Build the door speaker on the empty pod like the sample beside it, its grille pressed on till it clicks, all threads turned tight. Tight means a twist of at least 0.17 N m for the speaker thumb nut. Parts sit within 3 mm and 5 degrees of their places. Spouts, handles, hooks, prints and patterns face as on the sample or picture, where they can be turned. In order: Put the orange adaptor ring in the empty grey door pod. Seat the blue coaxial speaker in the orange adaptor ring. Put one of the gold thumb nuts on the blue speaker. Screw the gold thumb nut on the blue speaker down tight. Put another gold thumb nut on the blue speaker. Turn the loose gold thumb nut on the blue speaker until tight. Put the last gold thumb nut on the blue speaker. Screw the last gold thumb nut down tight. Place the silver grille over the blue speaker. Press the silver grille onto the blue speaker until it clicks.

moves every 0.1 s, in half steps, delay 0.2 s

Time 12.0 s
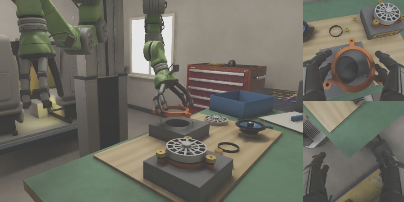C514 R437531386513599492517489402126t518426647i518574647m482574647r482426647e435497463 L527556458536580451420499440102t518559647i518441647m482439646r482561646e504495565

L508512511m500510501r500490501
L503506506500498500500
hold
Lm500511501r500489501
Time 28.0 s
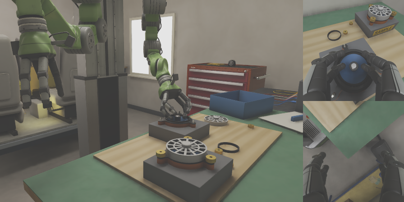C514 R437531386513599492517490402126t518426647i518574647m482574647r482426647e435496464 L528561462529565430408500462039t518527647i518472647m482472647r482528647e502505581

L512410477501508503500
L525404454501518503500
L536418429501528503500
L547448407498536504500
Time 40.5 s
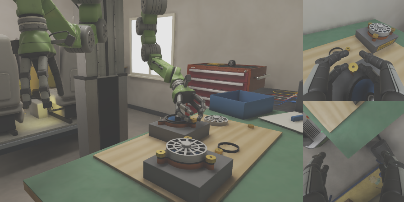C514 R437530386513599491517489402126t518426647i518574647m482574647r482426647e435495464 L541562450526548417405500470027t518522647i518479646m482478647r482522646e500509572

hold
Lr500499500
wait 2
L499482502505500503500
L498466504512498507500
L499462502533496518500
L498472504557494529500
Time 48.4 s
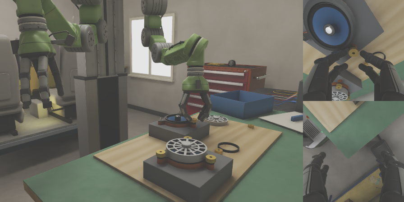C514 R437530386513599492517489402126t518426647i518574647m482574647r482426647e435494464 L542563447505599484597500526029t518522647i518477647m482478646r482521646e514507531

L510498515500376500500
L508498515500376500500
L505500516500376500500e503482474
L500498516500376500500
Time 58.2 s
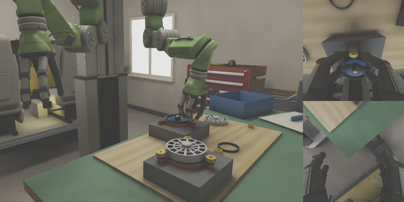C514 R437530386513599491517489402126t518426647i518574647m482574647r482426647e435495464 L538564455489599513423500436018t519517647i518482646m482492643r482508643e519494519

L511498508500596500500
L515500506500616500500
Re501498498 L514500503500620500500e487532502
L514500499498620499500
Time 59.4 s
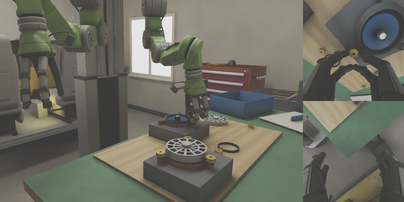C514 R437530386513599492517489402126t518426647i518574647m482574647r482426647e435494464 L545564451516599500501500600018t519517647i518483647m482494642r482506643e514509526

L492500489498620499500
L490500493500620500500
L488500493500618500500
L486500497500620500500
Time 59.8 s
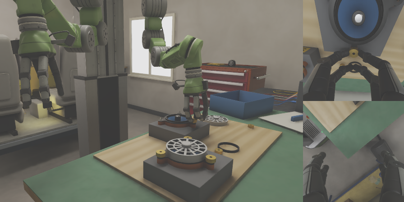C514 R437530386513599491517489402126t518426647i518574647m482574647r482426647e435494464 L544564448511599487576500565018t519517647i518483647m482494642r482506643e514513529

L485500499500620500500
L485500503500620500500
L486500506500620500500
L486500509500620500500
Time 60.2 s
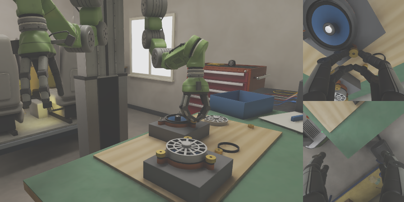C514 R437530386513599491517489402126t518426647i518574647m482574647r482426647e435494464 L540564447497599484599500487018t519517647i518483647m482494642r482506643e516514529

L487500511500618500500
L490500515500618500500
L492500514499612502500
L496500512499572502500
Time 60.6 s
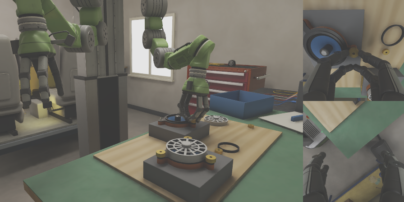C514 R437530386513599491517489402126t518426647i518574647m482574647r482426647e435495464 L537564449486599491555500417018t519517647i518483647m482494642r482506643e518513526

L499500506500530500500
hold
hold
L500500504498504499500t500490496i500513495m500504499r500496498
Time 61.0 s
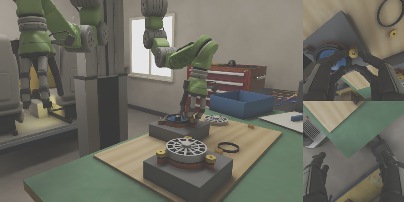C514 R437530386513599491517489402126t518426647i518574647m482574647r482426647e435494464 L537564450484599496526501403018t519517647i518483647m482494642r482506643e519513524

L500500504497508501500t500497499i500505499m500501500r500499500
L501500503499498502500t500501500i500499500m500499500r500501500
L502498501499478502500t500501500i500499500
L504498497500440500500t500502500i500498500m500498500r500502500
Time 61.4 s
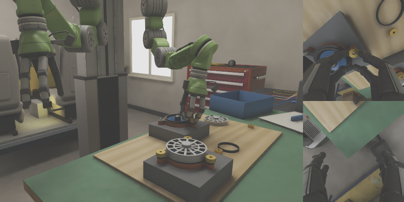C514 R437530386513599491517489402126t518426647i518574647m482574647r482426647e435494464 L537564450483599496524500403020t519518647i518482647m482493643r482506643e519513524

L506496492500404500500t500502500i500498500m500498500r500503500
L509494491498384499500t500504500i500495500m500494501r500508501
L511494492498380499500i500497499m500491502r500511502
L512496495500380500500t500502500m500490503r500511503
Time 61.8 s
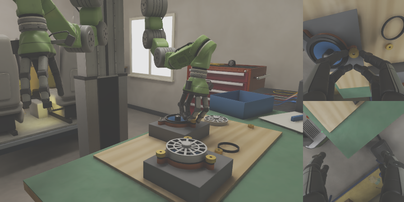C514 R437530386513599492517489402126t518426647i518574647m482574647r482426647e435494464 L538564449489599487574500433025t519521647i518479647m482490643r482510643e517513528

L513496498500380500500m500492503
L512498502500380500500m500494502r500505502
L513498505498378499500
L514498508498380499500
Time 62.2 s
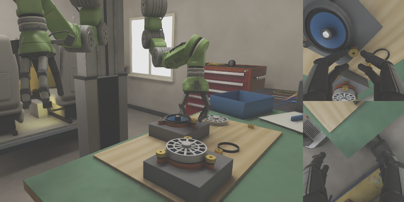C514 R437530386513599491517489402126t518426647i518574647m482574647r482426647e435494464 L541563448502599483599500511029t519523647i518478646m482480646r482520646e515513530

L513498509500380500500
L511500513500380500500
L508500515500380500500
L505498516500378500500
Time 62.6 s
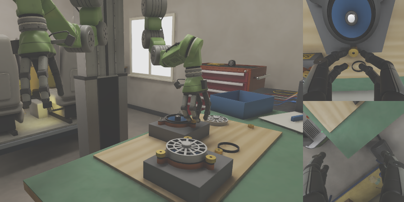C514 R437530386513599491517489402126t518426647i518574647m482574647r482426647e435494464 L545563450516598492548499588029t519523647i518478646m482478646r482522647e514510529

L502496517500380500500
L498498517498380499500
L495500518498378499500
L492498514500378500500
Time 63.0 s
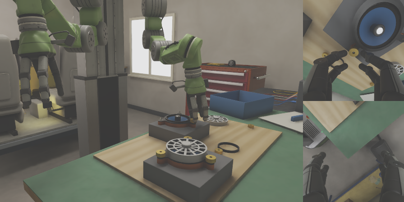C514 R437530386513599491517489402126t518426647i518574647m482574647r482426647e435495464 L545563453517598505476499597029t519523647i518478646m482478646r482522647e514504524

L491498513500380500500
L489498512500380500500
L488498509500380500500
L486498506500378500500
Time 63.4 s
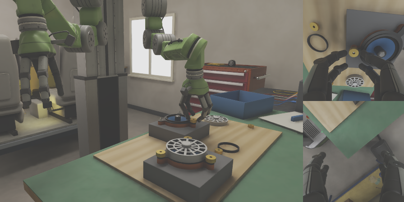C514 R437530386513599491517489402126t518426647i518574647m482574647r482426647e435495464 L543563455508598516411500545029t519523647i518478646m482478646r482522647e516496519

L486498504500386500500
L489498503498426499500
hold
L499500502500496500500
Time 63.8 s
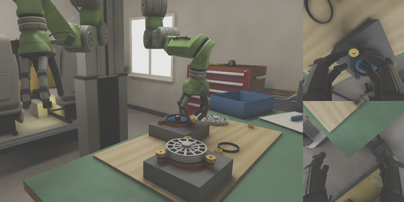C514 R437530386513599491517489402126t518426647i518574647m482574647r482426647e435494464 L540563456495598517404500473029t519523647i518478646m482478646r482522647e519490518

hold
hold
L499502502t500496499i500502500m500502500r500497500
L499504502497500501500t500494499i500504500m500504500r500495500
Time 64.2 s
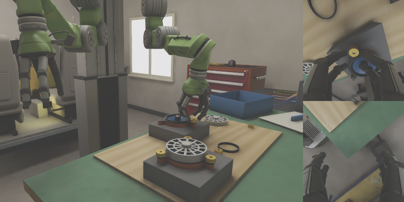C514 R437530386513599491517489402126t518426647i518574647m482574647r482426647e435494464 L540563456495598517404500471029t519523647i518478646m482478646r482522647e519490517

Lt500494500r500495500e498510504
L500500504t500495500i500504500m500504500r500495500
L500500504t500501500i500504500m500504500
L501500503500502500500t500498499i500502499m500502499r500497499
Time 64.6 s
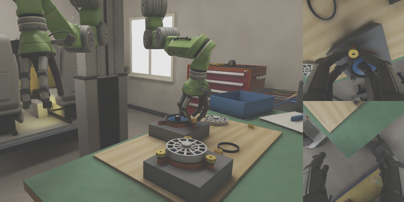C514 R437530386513599491517489402126t518426647i518574647m482574647r482426647e435495464 L540564455494599516404499471021t519518647i518481646m482482646r482517647e519492518

L503500504500510500500t500493497i500508497m500507497r500492497
L503500504500524500500t500488496i500514495m500512495r500487494
L507500504500560500500t500487495i500515494m500513495r500486494
L512498502500596500500i500515495
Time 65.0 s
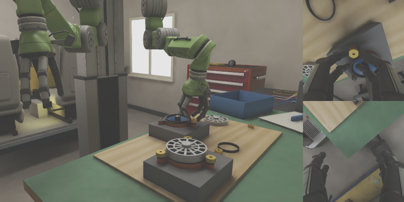C514 R437530386513599491517489402126t518426647i518574647m482574647r482426647e435495464 L540564455496599517402499479019t519517646i518482646m482489644r482509644e518492518

L513498500498614499500
L514498496498618499500t499488496
L512500495500620500500i500515494
L511498492500620500500
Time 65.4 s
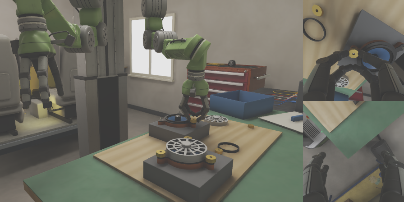C514 R437530386513599491517489402126t518426647i518574647m482574647r482426647e435495464 L543564455510599514419500559018t519517646i518483646m482493643r482505642e516497520

L507500490500620500500
L506500489500620500500
L502500488500620500500
L499498488500620500500
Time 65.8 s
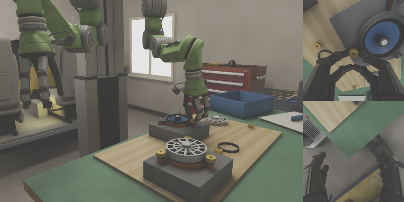C514 R437530386513599492517489402126t518426647i518574647m482574647r482426647e435495464 L545564452516599504481499598018t518517647i518483646m482493643r482505642e514503524

L495498488498618499500
L492500489498620499500
L491500491500620500500
L488500493500620500500
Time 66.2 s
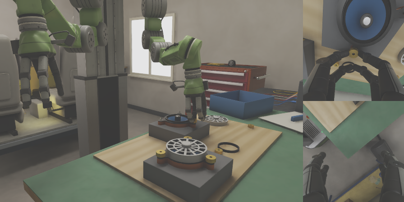C514 R437530386513599491517489402126t518426647i518574647m482574647r482426647e435495464 L544564449514599490561500579018t518517647i518483646m482493643r482505642e513508529

L487500495500618500500
L485500499500620500500
L485498503500620500500
L486498506500620500500
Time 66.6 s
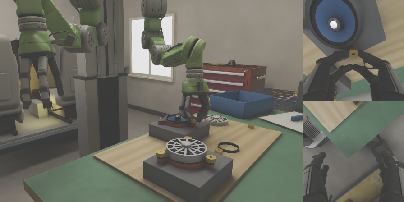C514 R437530386513599491517489402126t518426647i518574647m482574647r482426647e435495464 L541565447500599483600500497018t518517647i518483646m482493643r482505642e515510530

L486500509500618500500
L487500511500618500500
L489500512500620500500
L491498516500620500500
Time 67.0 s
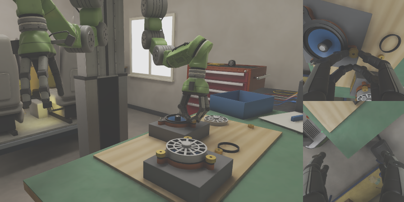C514 R437530386513599491517489402126t518426647i518574647m482574647r482426647e435495464 L538565449488599489564499423018t518517647i518483646m482493643r482505642e517511528

L495498518499620502500
L498500517500612500500
L501500512500572500500
L499498506500528500500i499515495
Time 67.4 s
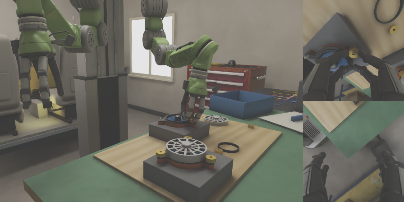C514 R437530386513599491517489402126t518426647i518574647m482574647r482426647e435495464 L537565452483599500497499400018t518517647i518483646m482493643r482505642e519510523

Li499515495
Li499515494
L500500504500500500500t500491497i499512496m500504499r500496499
L500500504500506500500t500497499i500504499m500501500r500499500
L500500504500508500500t500501500i500499500m500499500r500501500
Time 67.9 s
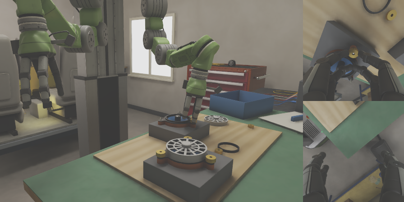C514 R437530386513599491517489402126t518426647i518574647m482574647r482426647e435495464 L537565452483599502484499401018t518517647i518482646m482493643r482505642e519509523

L498498504502498501500t500501500i500499500
L497498501502478501500t500502500i500498500m500498500r500502500
L499496497502438501500t500502500i500498500m500497500r500503500
L502496492500402500500t500504500i500495500m500494501r500507501
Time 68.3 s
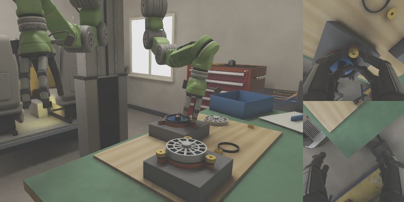C514 R437530386513599491517489402126t518426647i518574647m482574647r482426647e435495464 L536565452483598502492501400023t518519647i518480646m482491643r482507643e519509522

L504494488500382500500t500504499i500497500m500491502r500511502
L506494489498378499500t500502499i500499500m500491503r500511503
L509496491498378499500m500492502r500509502
L511498492500378500500t500499500m500495502r500506502
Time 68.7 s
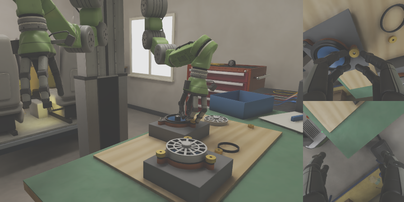C514 R437530386513599491517489402126t518426647i518574647m482574647r482426647e435495464 L537564449486599490559501419030t518523646i518477646m482483645r482516645e518509527

L514498494500378500500
L514498499500378500500
L514498503500378500500m500499500
L515498506500378500500
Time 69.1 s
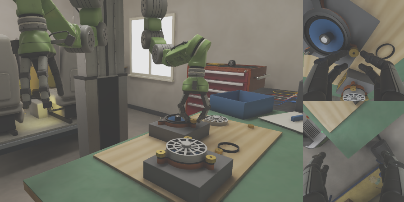C514 R437530386513599492517489402126t518426647i518574647m482574647r482426647e435495464 L540564448498599483600500493028t518522646i518478646m482478647r482522646e515509531

L512498507498378499500
L512500511498378499500
L509500514500378500500
L508498515500378500500
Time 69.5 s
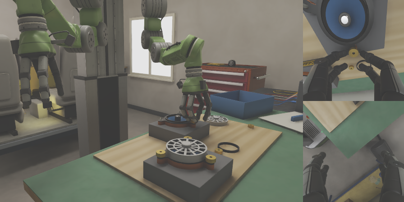C514 R437530386513599491517489402126t518426647i518574647m482574647r482426647e435495464 L544564449512598488570500571028t518522646i518478646m482478646r482522646e513507530

L505498516500378500500e502482476
L502498517500376500500
L498498517500376500500
L493498517500378500500
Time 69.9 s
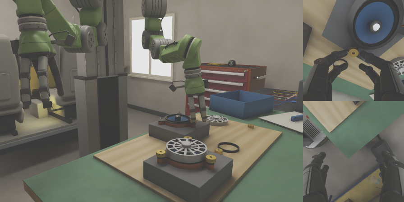C514 R437530386513599491517489402126t518426647i518574647m482574647r482426647e435495464 L545564452517598502491500600028t518522646i518478646m482478646r482522646e514502526

L491498516498378499500
L490498515500378500500
L487498511500376500500e515474476
L485498508500376500500e514490483
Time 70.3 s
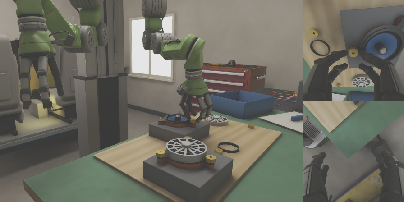C514 R437530386513599491517489402126t518426647i518574647m482574647r482426647e435495464 L543564455510598514418500557028t518522646i518478646m482478646r482522646e516495520

L486498504500376500500e513498489
Re501498498 L487498502500386500500e512504495
L492498502500426500500
L496500503500470500500
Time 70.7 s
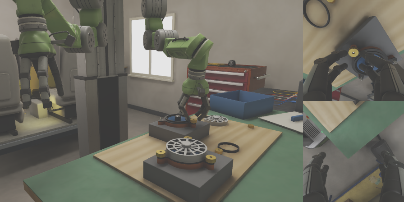C514 R437530386513599492517489402126t518426647i518574647m482574647r482426647e435495464 L540564456496598517403500476028t518522646i518478646m482478646r482522646e518494518

hold
L499498502
Lt500498500i500502500m500502500r500498500
L499500502498500499500t500495500i500504500m500505500r500495500
L499504502i500504500
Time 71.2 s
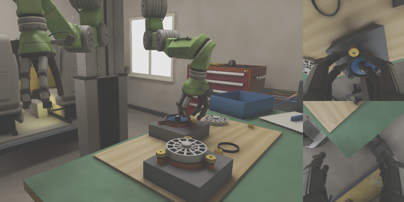C514 R437530386513599491517489402126t518426647i518574647m482574647r482426647e435495464 L539564456494598517407500463028t518522646i518478646m482478646r482522646e519494518

Lt500495500i500504500m500505500r500495500
Lt501500500i500500501m500502500r500499500
Lt500496499i500506498m500505498r500495498
L501500503499502502500t500492496i500513495m500511495r500489495
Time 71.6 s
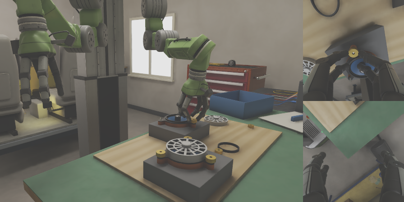C514 R437530386513599491517489402126t518426647i518574647m482574647r482426647e435495464 L539564455494599516407500463021t518518647i518481647m482483646r482516646e518494518

L501500503499510502500t500489496i500517493m500515494r500485494
L504498502500524500500m500511496
L508498502498560499500t500489496i500517494m500507498
L512498502498596499500
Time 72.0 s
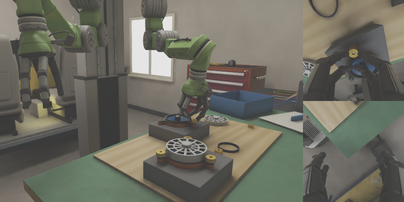C514 R437530386513599491517489402126t518426647i518574647m482574647r482426647e435495464 L540564455495598517404500471018t519517646i518482646m482494642r482506642e518495518

L513498500500616500500i500516494
L513498498500620500500
L513500493500618500500
L511500492500620500500
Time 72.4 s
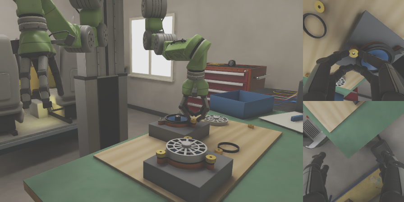C514 R437530386513599491517489402126t518426647i518574647m482574647r482426647e435495464 L543564455507599515410500543018t519517646i518483646m482494643r482506642e516499520

L507498490500620500500
L504498488498620499500
L502500488498618499500
L499500488500618500500
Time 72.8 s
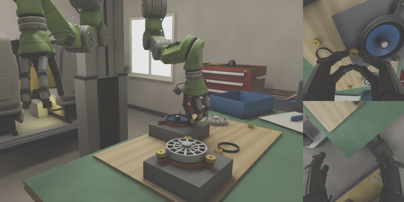C514 R437530386513599492517489402126t518426647i518574647m482574647r482426647e435495464 L545564452517599503482500598018t518517646i518483646m482494643r482506642e514506524

L495498488500620500500
L492500489500620500500
L490500490500620500500
L489498492500618500500
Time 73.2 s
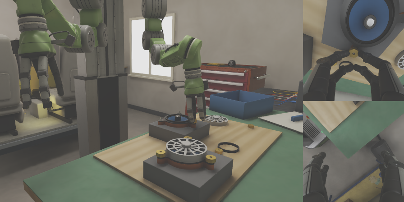C514 R437530386513599492517489402126t518426647i518574647m482574647r482426647e435495464 L544564449514599491553500585018t518517646i518483646m482494643r482506642e514511529

L487498495500618500500
L485500499500620500500
L484500500500620500500
L485500503500620500500
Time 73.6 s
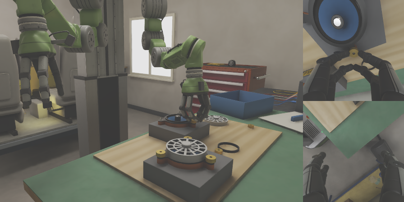C514 R437530386513599491517489402126t518426647i518574647m482574647r482426647e435495464 L541564447503599484599500517018t519517646i518483646m482494643r482506642e515513530

L485498508500620500500
L487498511500620500500
L489498512500618500500
L491500513500618500500
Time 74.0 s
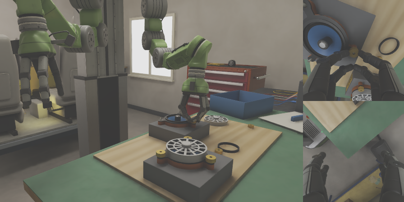C514 R437530386513599491517489402126t518426647i518574647m482574647r482426647e435495464 L538564448490599487578500437018t519517646i518483646m482494643r482506642e517513528

L494500515500620500500
L496498516500612500500
L499498511500572500500
hold
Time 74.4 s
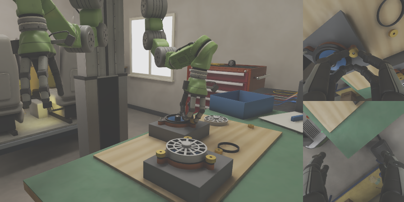C514 R437530386513599491517489402126t518426647i518574647m482574647r482426647e435495464 L537564451483599499507500400018t519517646i518483646m482494643r482506642e519512523

hold
L501498503500500500500
Lt500492497i501512496m500504498r500496498
L500500504500506500500t500497499i500504499m500501500r500499500
L500500504500508500500t500501500i500499500m500499500r500501500
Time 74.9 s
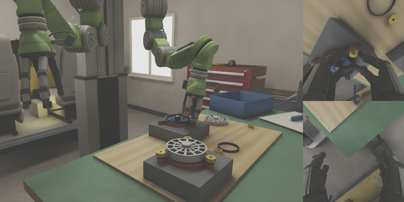C514 R437530386513599491517489402126t518426647i518574647m482574647r482426647e435495464 L537564452483599501494500400018t519517646i518482646m482494643r482506642e519512522

L501498503500500500500t500501500i500499500r500501500
L499498502499480502500t500502500i500498500m500498500r500502500
L500498496499440502500t500502500i500498500m500497500r500502500
L502496492500404500500t500504500i500497500m500496500r500504500
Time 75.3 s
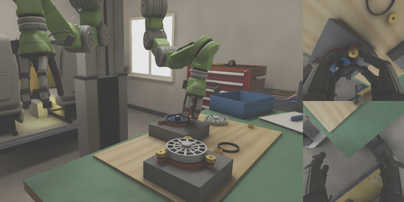C514 R437530386513599492517489402126t518426647i518574647m482574647r482426647e435495464 L537564452483599501496500400022t519519646i518480647m482492643r482508643e519512523

L506496489500386500500i500498500m500496501r500504501
L507496490500382500500t500501500i500499500m500492502r500508502
L509496491500382500500m500491503r500509503
L510496494500382500500m500491502r500509502
